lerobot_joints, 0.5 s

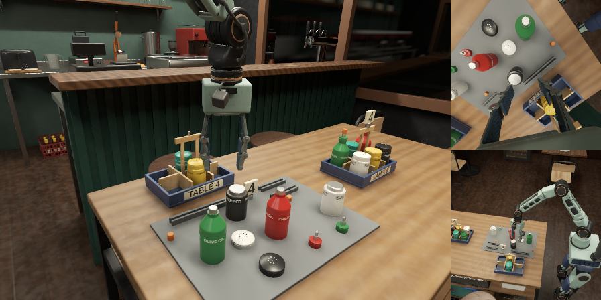R joints 16 32 17 102 -8 45 -56, 535 -8 157, 4 6 -100, -87 50 0, 64. Torso joints 437. Base. Camera 181 -465 416, 57 73 -37, 79 -61 2
{"j1.pos": 16.1, "j2.pos": 32.4, "j3.pos": 17.1, "j4.pos": 101.8, "j5.pos": -7.8, "j6.pos": 45.2, "j7.pos": -56.4, "grip.pos": 46, "t1.pos": 436.5, "forward.pos": 0.0, "left.pos": 0.0, "turn_left.pos": 0.0}

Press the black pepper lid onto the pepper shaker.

{"j1.pos": 23.1, "j2.pos": 33.5, "j3.pos": 10.4, "j4.pos": 100.9, "j5.pos": -6.5, "j6.pos": 45.2, "j7.pos": -52.7, "grip.pos": 46, "t1.pos": 436.5, "forward.pos": 0.1, "left.pos": 0.0, "turn_left.pos": 0.0}
